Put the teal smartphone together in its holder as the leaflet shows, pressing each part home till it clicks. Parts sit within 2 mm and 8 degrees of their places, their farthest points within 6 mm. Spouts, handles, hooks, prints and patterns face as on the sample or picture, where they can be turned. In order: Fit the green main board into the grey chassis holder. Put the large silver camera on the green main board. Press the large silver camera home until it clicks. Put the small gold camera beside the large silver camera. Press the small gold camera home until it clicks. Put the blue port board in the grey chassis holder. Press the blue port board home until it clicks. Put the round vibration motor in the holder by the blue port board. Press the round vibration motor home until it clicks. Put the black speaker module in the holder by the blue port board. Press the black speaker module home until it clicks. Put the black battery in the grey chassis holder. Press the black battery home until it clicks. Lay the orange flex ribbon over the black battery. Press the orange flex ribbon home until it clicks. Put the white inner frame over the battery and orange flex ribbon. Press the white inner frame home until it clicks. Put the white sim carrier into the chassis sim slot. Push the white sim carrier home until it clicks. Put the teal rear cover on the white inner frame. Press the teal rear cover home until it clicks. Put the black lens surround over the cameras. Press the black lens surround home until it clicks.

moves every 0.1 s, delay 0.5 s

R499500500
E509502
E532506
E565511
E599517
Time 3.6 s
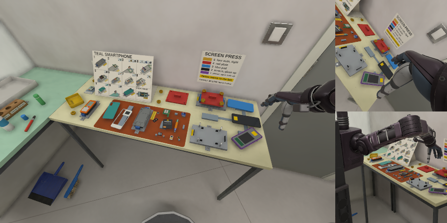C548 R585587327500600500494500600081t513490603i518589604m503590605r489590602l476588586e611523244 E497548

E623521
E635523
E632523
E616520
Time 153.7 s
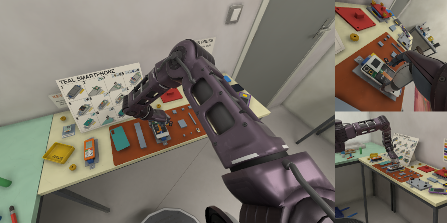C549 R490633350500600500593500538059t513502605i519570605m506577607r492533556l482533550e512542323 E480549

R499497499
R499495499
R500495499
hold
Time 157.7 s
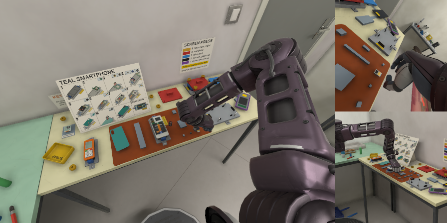C549 R538635343500600500593500536010t514523590i515555591m505536562r492534555l482533550e560542324 E480549

R497519505
R498516502
R499511500
hold
R499501499
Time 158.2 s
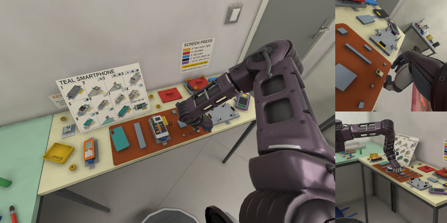C549 R538637344500600500593500536011t514522591i514556592m505536562r492534556l482533550e559544324 E480549

hold
hold
Rt501505500i501495500
hold
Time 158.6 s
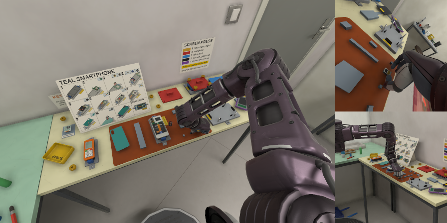C549 R537644346500600500593500536012t514522591i514556592m505536562r492534555l482533550e556549325 E480549

Ri501494500
Rt500502500i501494500
Ri500494500
Rt499501500i500494500
Rt500498499i500499499
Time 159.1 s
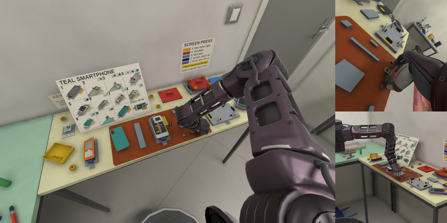C549 R537644346500600500593500536009t514524591i515554592m505536562r492534555l482533550e556549325 E480549

R500500499t500501498i501497497m500500499l500500499
Rt501504497i501495496m500500497r500500497l500500498
Rt501504498l501500498
Rt501505498i501495498m500500497l501500498
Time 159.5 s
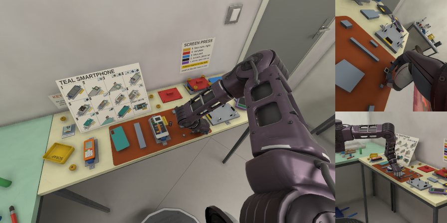C549 R537644346500600500593500536003t515527591i515548593m505536562r492534555l482533550e556549325 E480549

Rm500500497r500500498l501500498
Rr500500498
Rt500506498m500500497r500500498l500500498
hold
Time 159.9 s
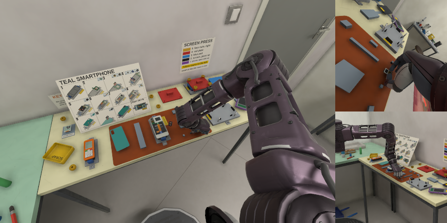C549 R537644346500600500593500536003t515526590i516547591m505537561r492534554l482533549e556549325 E480549

R499499499m500500497r500500498l500500498
R499496499
R499491499500501500500
R500483499m500501498r500501498l500501498
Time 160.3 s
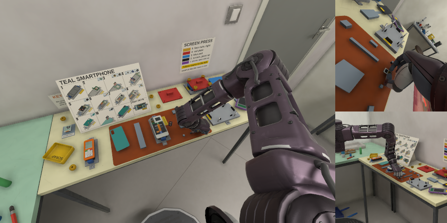C549 R537644346500600500593500536003t515526590i516547591m505537557r492534551l483533547e556549325 E480549

R498476500500498500500e504481497
R490475504500489499500e500480498
R482480507500479499500e496484499
R476489510500471500500r499501499l500501499
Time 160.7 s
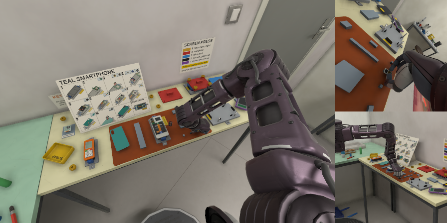C549 R537643346500600500593500536003t515526591i516547592m506537554r492534549l482533545e556549325 E480549

R473496512500468500500
R472499512500467500500e503507500
R471500513500466500500e512515499
R472500513500466500500e518519497
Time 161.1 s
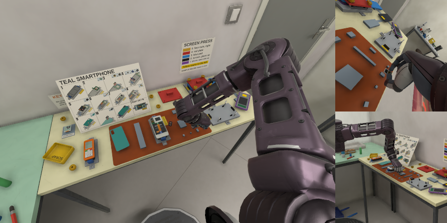C549 R534634347500600500589500545003t515526591i516547592m505538553r492535548l482534543e558543324 E480549

R472500513500466501500e518521496
R472500512500466501500e516519496
R472499513501466501500e514518496
R473499513501467500500e511517497
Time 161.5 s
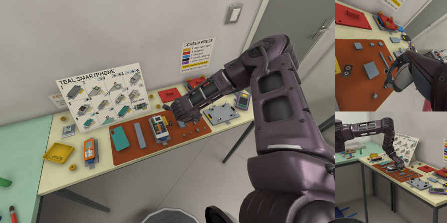C549 R522633353501600500554500584003t515526591i516547592m505538553r491535547l482535543e558543324 E480549

R474500512500467500500e506512498
R474500512500468501500
R476502511500471501500
R483510508500479501500
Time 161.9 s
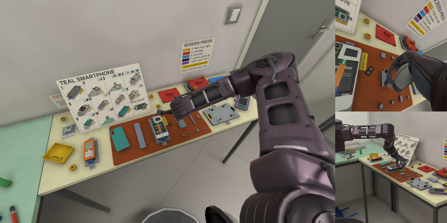C549 R511633358501600499514501599003t515526591i516547592m505538553r491535547l482535543e562550324 E480549

R490517504500489501500e495515501
R497518501500496500500
R499515499
R499509498
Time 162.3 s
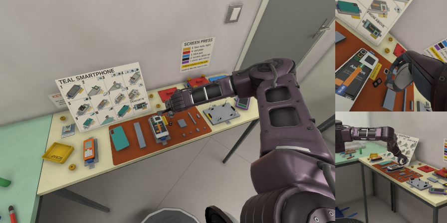C549 R501632363501600500467500594003t515526591i516547592m505538553r491535547l482535543e563553323 E480549

hold
hold
R500499499
hold
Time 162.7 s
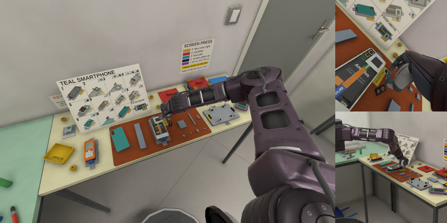C549 R497640365501600500453501588003t515526591i516547592m505538553r491535547l482535543e560558324 E480549

hold
R499499499500501501500
R498499499499503501500
R497499499498504501500
R496499499498504501500
R497499499
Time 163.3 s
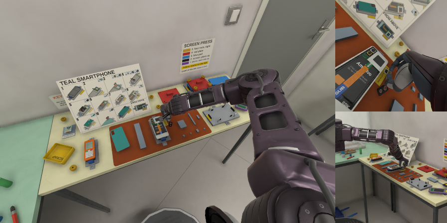C549 R497642365501600500453500588003t515526591i516547592m505538553r491535547l482535543e560560324 E480549

hold
hold
R499500499
R499501499
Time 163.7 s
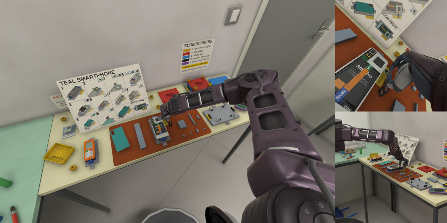C549 R496642365499600498457502590003t515526591i516547592m505538553r491535547l482535543e560560324 E480549

R499501499t501506497i500496499r500501500
hold
R499499500500501500500
R499498501
R498498501500502500500
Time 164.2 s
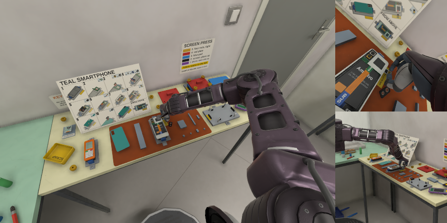C549 R496642365499600497458502591003t515526591i516547592m505538553r491535547l482535543e559561324 E480549

R498498500500505500500
R499499498500508500500
R499499497501508500500
R499500496500506500500i501495497
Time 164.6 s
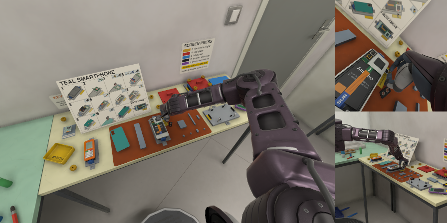C549 R496642365499600497459502591003t514527590i515547593m505538553r491536547l482535543e559561324 E480549

R499500497500503500500
hold
hold
hold
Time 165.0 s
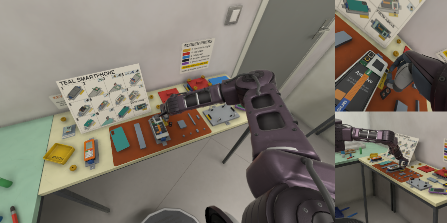C549 R495642365498600498468502595003t515527590i515547593m505538553r491536547l482535543e558562324 E480549

hold
R500499499500496500500i501494496
R502499500500493500500
R503499500500492500500
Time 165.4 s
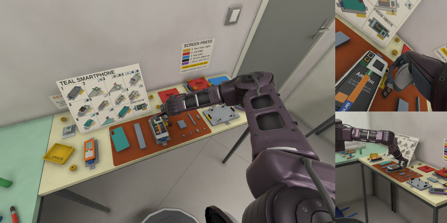C549 R495642365498600497470502595003t514527590i515547593m505538553r491536547l482535543e558562324 E480549

R504499500500492500500
hold
R501499500
hold
hold
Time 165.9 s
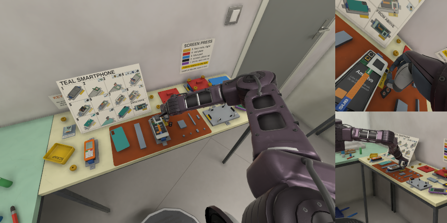C549 R496642365498600497463502593003t515527590i515547593m505538553r491536547l482535543e560561324 E480549

hold
R499499499502498501500
R498499498503497502500t500504498
R498499497505496505500
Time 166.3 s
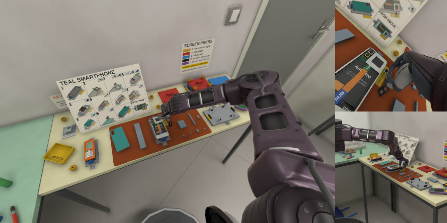C549 R497642365498600497459502591003t515527590i515547593m505538553r491536547l482535543e560561324 E480549

R498499497506494507500
R498500497505494506500
R499500498504496504500
hold
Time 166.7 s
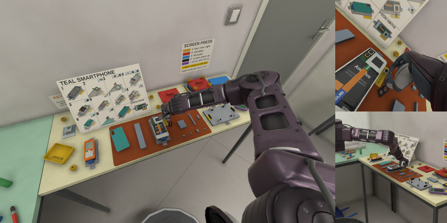C549 R497641365497600499457499590003t515527590i515547593m505538553r491536547l482535543e561561323 E480549

R498500499
hold
R499500499
R499501499
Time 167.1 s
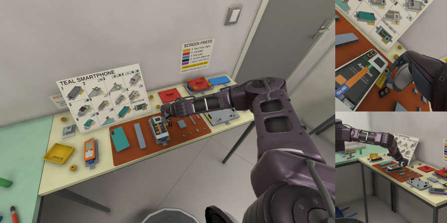C549 R496641365489599505451490587003t515526590i515547592m505538553r491536547l482535543e565564322 E480549

hold
hold
R499499500
R498498501500501500500e498497502
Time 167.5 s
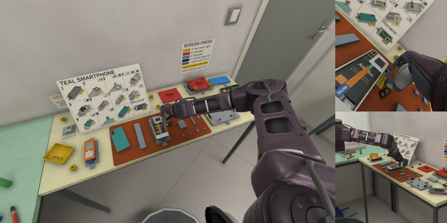C549 R496642365488599506451489586003t515526590i515547592m505538553r491536547l482535543e566565321 E480549

R498498501500502500500e498497502
R498499499500505500500e498500501
R499499498500508500500
R499499497500508500500
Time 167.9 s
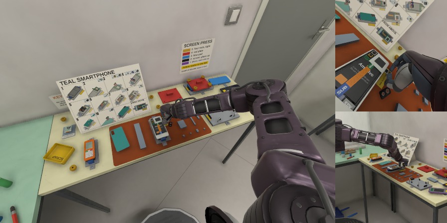C549 R495642365488599506451489586003t515526590i515547592m505538553r491536547l482535543e566566321 E480549

R500500497500506500500
R500500498
hold
hold
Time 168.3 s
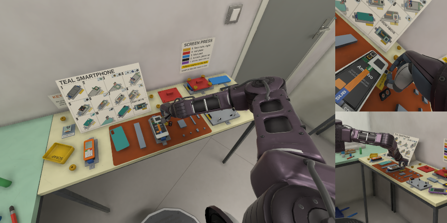C549 R495641365488599507455489589003t515526590i515547592m505538553r491536547l482535543e565564322 E480549

hold
hold
R498499498
R497499497
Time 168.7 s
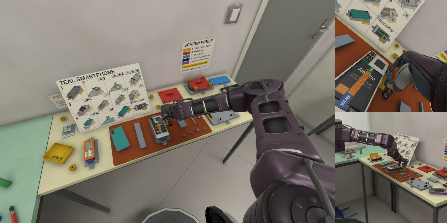C549 R495641365489599507462489592003t515526590i515547592m505538553r491536547l482535543e565566322 E480549

R497499497
hold
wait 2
Rt500502499i501497498
Rt499500500i500499500
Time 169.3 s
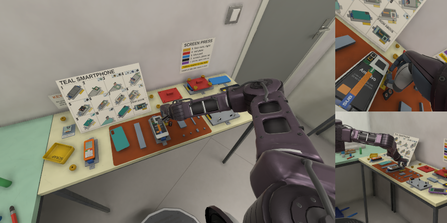C549 R495641364489599507462489592003t515526590i515547592m505538553r491536547l482535543e564566322 E480549

Rt500498500i500502500
Rt500495501i499505500
Rt500491501i499512500m500499502r500500501l500500501
Rt500496500m500500505r500500503l500498504
Ri499506499m500500506r500499503l500499503
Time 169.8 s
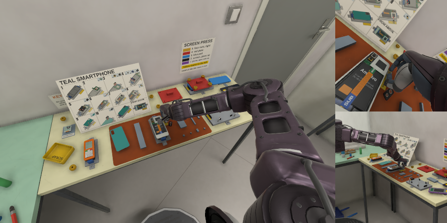C549 R494641364489599507462489592003t515526590i516547592m505538553r491536547l482535543e564566322 E480549

Rt500502499m500500505r500498505l501499505
Rm500500505r500499503
Rm500499504l501499503
Rr500500502l500499502
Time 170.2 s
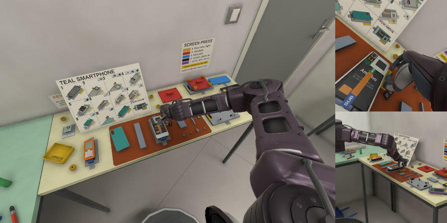C549 R494641364489599507462489592015t514519591i515556592m506537555r491536548l482534544e564566322 E480549

Rl500500501
R502500500r500500502l500500501
R506500501
R509499502r500500501
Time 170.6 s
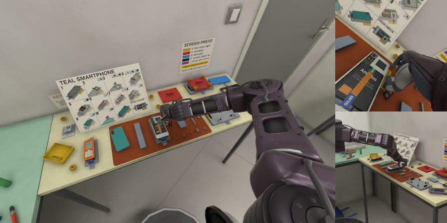C549 R494641364489599507462489592014t514521590i514557591m506537560r491535552l482533548e564566322 E480549

R509499503r500499501
R507499502
R503499501
hold
hold
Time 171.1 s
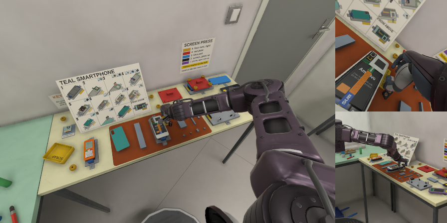C549 R496641364489599507462489592013t514521590i514557591m506536562r491535555l482533550e566566321 E480549

R500500499
hold
hold
R499499499e501504499
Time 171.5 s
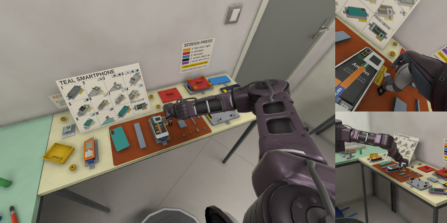C549 R499641365489599507462489592013t514521590i514557591m506536562r492534555l482533550e567565321 E480549

Re506512495
Re510519491
Re509522490
Re508523489
Re506524489
Re505524488
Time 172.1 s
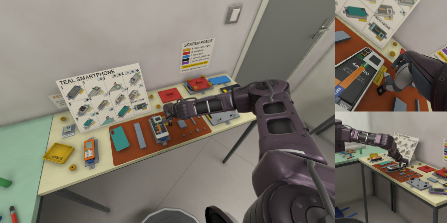C549 R499641366489599507462489592013t514521590i514557591m506536562r492534555l482533550e568567320 E480549

Re503524488
Re502523488
R499500499e500524488
R499498499e499521489
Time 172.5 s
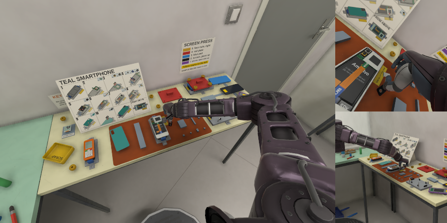C549 R499640365489599507461489592013t514521590i514557591m506536562r492534555l482533550e570574317 E480549

R499494499t500503499i501497499m500500499r500500499l500500499
R500489500499499501500t500501500i500499500m500501500r500501500l501500500
R501483502496494504500t500503499i500497499m500500499r500500499
R504482504492488507500t500500501i500500501
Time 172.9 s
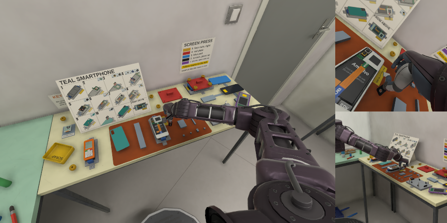C549 R499641366489599507461489592013t514521590i514557591m506536562r492534555l482533550e572584312 E480549

R506489506488483510500t500501500i500499500m499500500r500499500
R506496509486481512500t500503499i500497499m500500499r500500499l500501499e500490505
R505503509487483511500t500501500i500498500m500500501r500500501l499500500
R502508506489486508500t500503499i500496499m500500499r500501499l500500499
